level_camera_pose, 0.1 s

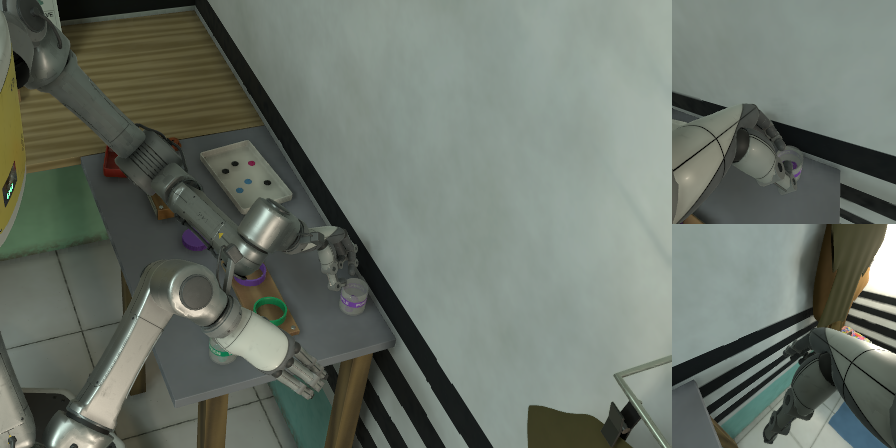R 60 1148 940, 30 87 40, 80 0 -60, 104, tips 9 -10 133, 25 112 135, 7 113 135, -11 113 131. L 174 1276 1246, 50 83 -25, -45 0 -90, 8, tips 17 -33 122, 18 -68 124, 7 -47 80, -11 -44 71. Camera 2162, 8 67 74, 99 -12 0
R515787485530587540580500440104t500500500i500500500m500500500r500500500 L543819561550583475455500410008t500500500i500500500m500500500r500500500

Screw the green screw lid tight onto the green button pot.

L538816559550583475455500410008t500499500r500500499
